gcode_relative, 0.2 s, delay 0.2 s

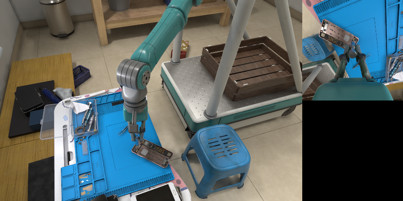R 777 497 77, 4 17 -98, 96 -26 0, 14. Camera 859 896 673, -21 -66 -72, -95 30 1

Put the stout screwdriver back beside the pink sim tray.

G91 G1 X-1.5 Y0.3 Z-0.9 A0.0 B0.0 C-7.7 S5.1
